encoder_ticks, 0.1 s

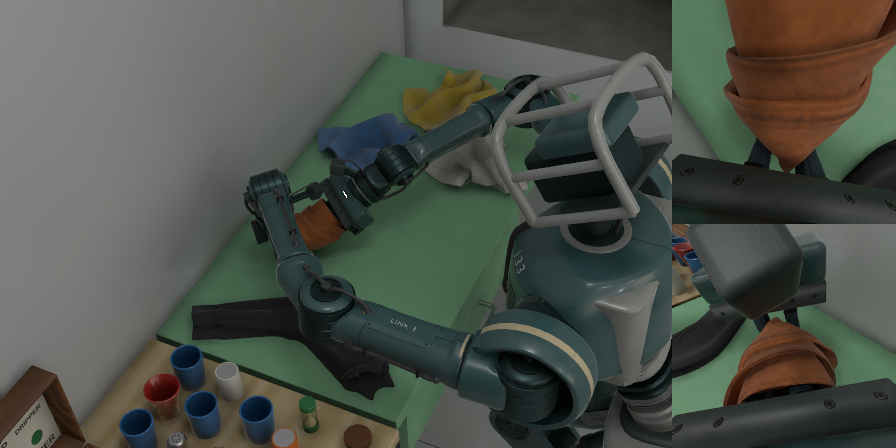R joints 79 44 -86 106 -125 33 -163, 569 -51 837, 61 61 -51, 77 -60 21, 11. L joints 93 4 -93 51 99 -76 -89, 603 -20 805, 11 -23 -97, -70 68 -23, 23. Torso joints 221. Base. Camera -221 1115 2174, 38 -62 -68, -89 -46 -8
2945,2552,1073,3254,622,2425,198,11,3101,2096,987,2629,3169,1189,1041,23,221,0,0,2048

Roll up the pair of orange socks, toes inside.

2948,2563,1074,3266,626,2428,197,12,3101,2096,988,2628,3169,1189,1041,19,221,0,0,2048
